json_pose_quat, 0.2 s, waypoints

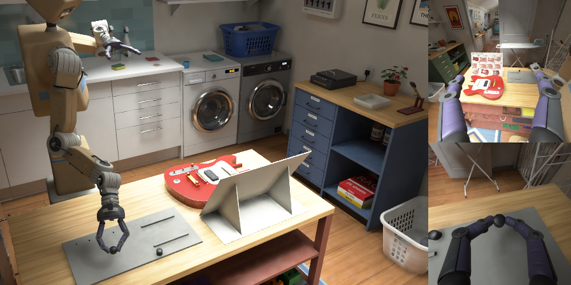R 35 -786 77, -17 -77 -61, -98 22 0, 15, tips 0 -17 145, 0 15 146. L 295 -60 524, 21 -95 -21, -98 -21 0, 126, tips 0 75 146, 0 -74 147. Base. Camera -118 -1797 979, 40 79 -46, 90 -44 3
{"right": {"position": [0.035, -0.786, 0.077], "rotation": [0.345, 0.562, -0.700, 0.275], "gripper": 0.015, "thumb": [0.000, -0.017, 0.145], "index": [0.000, 0.015, 0.146]}, "left": {"position": [0.295, -0.060, 0.524], "rotation": [0.394, 0.607, -0.489, 0.488], "gripper": 0.126, "thumb": [0.000, 0.075, 0.146], "index": [0.000, -0.074, 0.147]}, "base": [0.000, 0.000, 0.000]}

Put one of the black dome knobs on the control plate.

{"right": {"position": [0.065, -0.755, 0.103], "rotation": [0.325, 0.608, -0.661, 0.297], "gripper": 0.001, "thumb": [0.000, -0.006, 0.141], "index": [0.000, -0.003, 0.138]}, "left": {"rotation": [0.395, 0.607, -0.488, 0.487]}}
